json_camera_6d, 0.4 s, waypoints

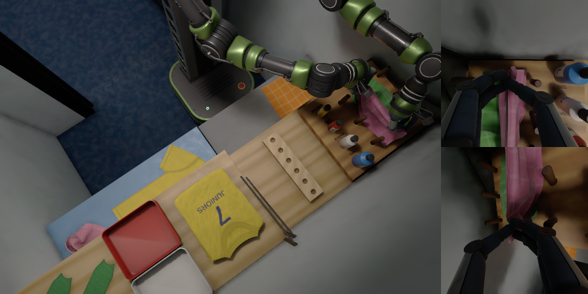R 466 -205 971, 61 9 79, -68 58 45, 0, tips 0 -10 144, 12 2 146, -12 2 145. L 572 -60 952, 34 50 80, -84 54 2, 0, tips 0 -8 140, 12 -21 146, -12 -18 145. Base. Camera 1376, 0 -19 -98
{"right": {"position": [0.466, -0.205, 0.971], "rotation": [0.417, 0.810, -0.412, -0.678, 0.580, 0.452], "gripper": 0.000, "thumb": [0.000, -0.010, 0.144], "index": [0.012, 0.002, 0.146], "middle": [-0.012, 0.002, 0.145]}, "left": {"position": [0.572, -0.060, 0.952], "rotation": [0.419, 0.681, -0.601, -0.844, 0.536, 0.019], "gripper": 0.000, "thumb": [0.000, -0.008, 0.140], "index": [0.012, -0.021, 0.146], "middle": [-0.012, -0.018, 0.145]}, "base": [0.000, 0.000, 0.000]}

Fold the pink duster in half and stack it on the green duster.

{"right": {"position": [0.469, -0.209, 0.975], "rotation": [0.419, 0.807, -0.415, -0.676, 0.583, 0.451], "gripper": 0.000, "thumb": [0.000, 0.008, 0.135], "index": [0.012, -0.013, 0.138], "middle": [-0.012, -0.012, 0.138]}, "left": {"position": [0.576, -0.061, 0.956], "rotation": [0.421, 0.678, -0.603, -0.838, 0.544, 0.026], "gripper": 0.000, "thumb": [0.000, -0.017, 0.134], "index": [0.012, -0.007, 0.141], "middle": [-0.012, -0.007, 0.141]}, "base": [0.000, 0.000, 0.000]}
